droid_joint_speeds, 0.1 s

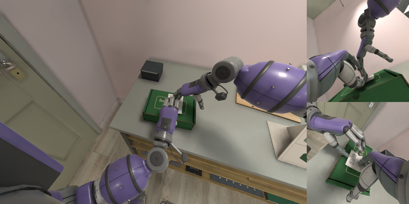R joints 95 33 -86 92 85 -60 -29, 491 -35 900, 2 -18 -98, 10 98 -18, 96, tips 15 -12 123, 21 106 124, 4 106 125, -13 106 121. L joints 13 13 -46 114 -88 -50 90, 440 21 915, 85 -4 -52, -52 -11 -84, 41, tips 15 -19 125, 21 -75 126, 4 -75 125, -13 -76 121. Torso joints 457. Base. Head 18 53. Camera 144 22 1335, 57 18 -80, 30 -95 0

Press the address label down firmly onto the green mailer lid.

[0.00, 0.00, 0.00, 0.00, 0.00, 0.00, 0.00, 0.00, 0.000, 0.000, 0.000, 0.000, 0.000, 0.000, 0.000, 0.000, 0.000, 0.000, 0.000, 0.000, -0.03, -0.01, -0.01, 0.05, 0.00, -0.01, -0.04, 0.54, 0.000, 0.000, 0.000, 0.000, 0.000, 0.000, 0.000, 0.000, 0.000, 0.000, 0.000, 0.000, 0.000, 0.000, 0.000, 0.00, 0.00, 0.00]
